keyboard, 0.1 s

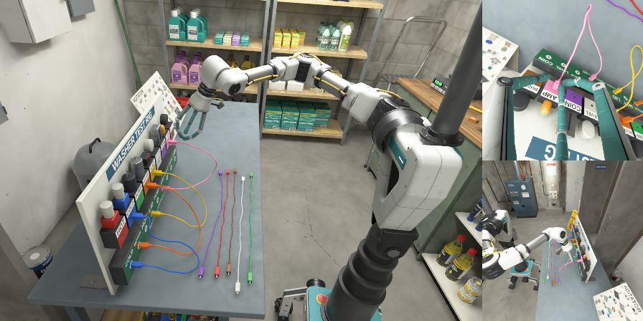R -189 551 933, -43 90 3, -8 0 -100, 19, tips 0 -36 198, 5 3 199, -5 0 198. Base. Camera 783, 3 57 82, 100 -6 0

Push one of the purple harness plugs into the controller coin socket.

> d13 f6 w4 e4 x1 thumb 0 -1 0
